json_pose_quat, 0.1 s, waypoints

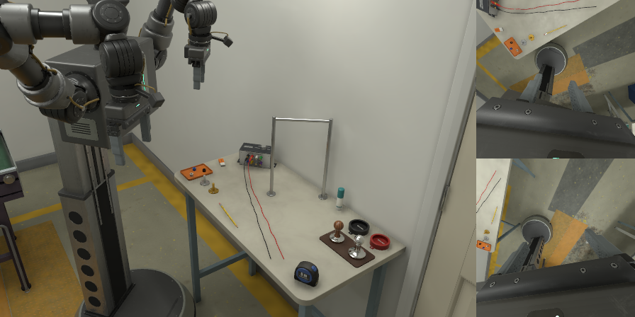R 396 -424 1341, 0 0 -100, 0 -100 0, 110. L 379 19 1351, -8 1 -100, 17 -98 -3, 53. Base. Camera 887 -1182 1793, -26 83 -48, 95 30 -1
{"right": {"position": [0.396, -0.424, 1.341], "rotation": [0.001, 1.000, 0.001, 0.000], "gripper": 0.110}, "left": {"position": [0.379, 0.019, 1.351], "rotation": [0.011, -0.995, -0.086, 0.041], "gripper": 0.053}, "base": [0.000, 0.000, 0.000]}

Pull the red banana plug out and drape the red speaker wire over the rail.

{"left": {"position": [0.387, 0.095, 1.271], "rotation": [0.031, -0.975, -0.198, 0.093], "gripper": 0.050}}
